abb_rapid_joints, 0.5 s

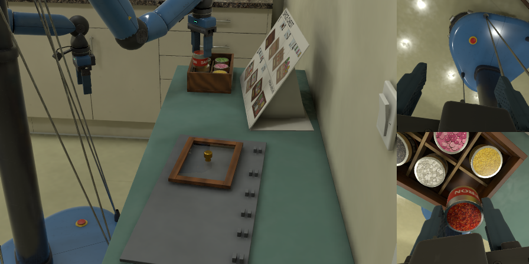R joints -24 25 89 0 -114 8, 533 -19 984, 0 0 -100, 27 -96 0, 51. L joints 0 -44 124 0 -81 0, 165 216 827, 0 0 -100, 0 -100 0, 94. Torso joints 762. Base. Camera -151 -1548 1542, 36 81 -46, 92 -40 1
T_ROB_R: MoveAbsJ [-23.7,25.1,88.7,-0.3,-113.7,7.6], vmax, fine, tool0;
T_ROB_R: g_MoveTo 50.5;
T_ROB_L: MoveAbsJ [0.1,-43.5,124.5,0.0,-80.9,-0.1], vmax, fine, tool0;
T_ROB_L: g_MoveTo 94.0;
Set_torso [761.6];
Set_base [0.0,0.0,0.0];

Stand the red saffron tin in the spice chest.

T_ROB_R: MoveAbsJ [-23.4,24.7,85.8,0.4,-110.6,7.6], vmax, fine, tool0;
T_ROB_R: g_MoveTo 40.5;
T_ROB_L: MoveAbsJ [-0.1,-43.6,124.5,0.0,-80.9,0.0], vmax, fine, tool0;
Set_base [0.0,0.1,0.0];
